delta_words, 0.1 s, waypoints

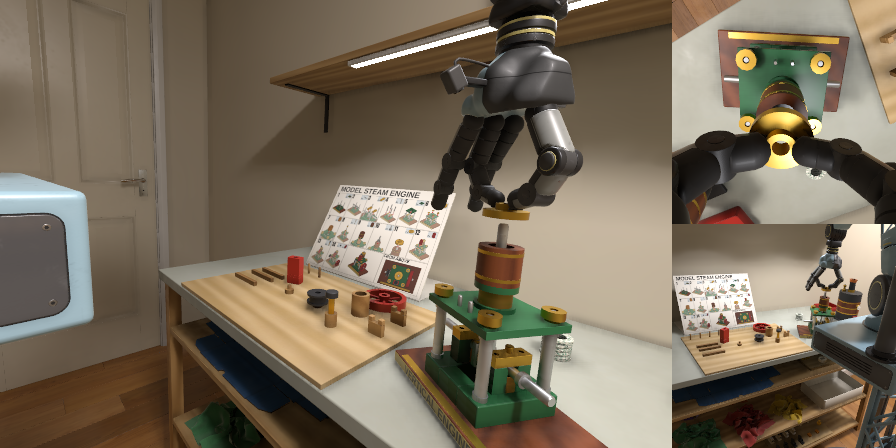R 210 26 403, 0 100 0, -24 0 97, 14, tips 0 -22 158, 30 99 175, 0 16 160, -30 95 176. Camera 1096, 1 15 99, 100 -5 0

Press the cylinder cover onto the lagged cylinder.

R up 1 tipaway 0 close 14t500519488i500500500m500471479r500500500
